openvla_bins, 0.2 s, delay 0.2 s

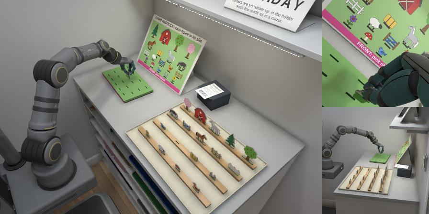R -168 -181 1203, 8 70 71, 87 -39 29, 0, tips 13 33 104, 19 43 105, 3 45 105. Base. Camera 769, -1 -73 -68

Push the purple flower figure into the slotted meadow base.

99 118 144 127 129 130 0 128 128 128 128 128 128 128 128 128 128 128 128
